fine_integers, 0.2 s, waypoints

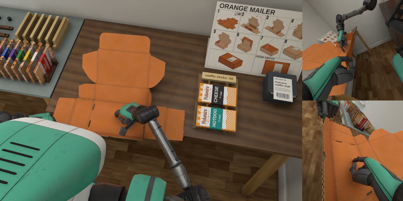R 464 -42 770, -1 0 -100, 59 81 -1, 0, tips 33 78 95, 29 111 121, 6 41 64, -10 37 58, -22 37 55. L 356 235 771, 9 -23 -97, -36 90 -25, 0, tips 33 -78 94, 29 -110 121, 5 -40 64, -10 -38 59, -22 -37 54. Base. Camera -77 -251 1890, 51 11 -85, 20 -98 -1
46363,-4161,77049,-9634,-29813,69,0,3274,7753,9458,2875,11095,12091,568,4066,6370,-983,3726,5823,-2229,3730,5452,35591,23513,77076,-5796,30136,-3786,0,3278,-7790,9442,2935,-10964,12118,545,-4030,6387,-975,-3765,5857,-2204,-3730,5406,0,0,0

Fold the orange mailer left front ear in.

46350,-4164,76312,-9615,-29725,573,0,3307,7825,9492,2851,10956,12083,566,4067,6362,-991,3735,5814,-2192,3712,5428,40323,22677,78740,-4176,30545,-3833,0,3307,-7872,9488,2925,-10961,12118,542,-4032,6378,-977,-3760,5858,-2185,-3734,5395,7,10,6
